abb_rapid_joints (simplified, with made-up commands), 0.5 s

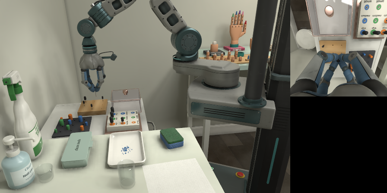R joints 12 -41 28 98 0 53 -44, 581 160 122, 0 0 -100, 29 96 0, 5, tips 0 -13 157, 11 0 157, 0 12 157, -14 0 157. Torso joints 498. Base. Camera -20 951 485, 38 -84 -40, -92 -39 -4
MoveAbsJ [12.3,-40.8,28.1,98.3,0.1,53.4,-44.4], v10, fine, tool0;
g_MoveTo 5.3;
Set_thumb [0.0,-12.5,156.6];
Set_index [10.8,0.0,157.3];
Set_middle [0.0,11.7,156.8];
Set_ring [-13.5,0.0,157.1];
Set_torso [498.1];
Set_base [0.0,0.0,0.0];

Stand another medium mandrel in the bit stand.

MoveAbsJ [11.6,-54.9,16.0,115.6,0.0,48.4,-29.5], v300, fine, tool0;
g_MoveTo 0.0;
Set_thumb [0.0,-4.4,152.4];
Set_index [-5.7,0.0,148.6];
Set_middle [0.0,-2.8,148.4];
Set_ring [2.2,0.0,148.3];
